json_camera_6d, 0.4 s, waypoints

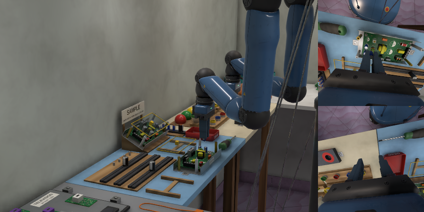R 326 11 2128, 1 97 24, -42 22 -88, 45. L 176 110 1841, 0 97 24, -43 22 -88, 11. Base. Camera 650, -1 -97 -24
{"right": {"position": [0.326, 0.011, 2.128], "rotation": [0.906, 0.096, -0.411, -0.423, 0.220, -0.879], "gripper": 0.045}, "left": {"position": [0.176, 0.110, 1.841], "rotation": [0.903, 0.100, -0.418, -0.430, 0.219, -0.876], "gripper": 0.011}, "base": [0.000, 0.000, 0.000]}

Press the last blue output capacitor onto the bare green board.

{"right": {"position": [0.326, 0.011, 2.128], "rotation": [0.906, 0.097, -0.411, -0.423, 0.220, -0.879], "gripper": 0.045}, "left": {"position": [0.206, 0.146, 1.854], "rotation": [0.906, 0.091, -0.414, -0.424, 0.222, -0.878], "gripper": 0.000}, "base": [0.000, 0.000, 0.000]}
